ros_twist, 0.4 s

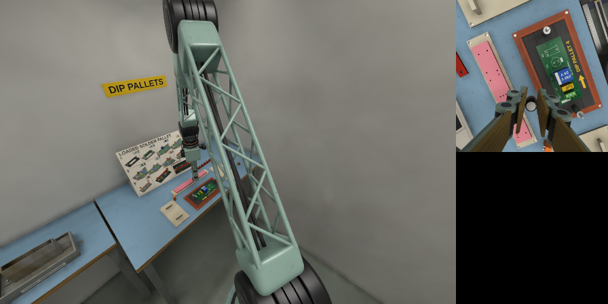R 695 -288 102, 1 0 -100, -86 51 -1, 19. Base. Camera 39 144 803, 55 -62 -56, -75 -66 0

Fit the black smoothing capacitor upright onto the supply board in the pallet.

twist: {linear: {x: -0.168, y: -0.093, z: -0.071}, angular: {x: 0.00, y: 0.01, z: 0.05}}
gripper: {position: 0.016}
cmd_vel: {linear: {x: 0.000, y: 0.000}, angular: {z: 0.000}}
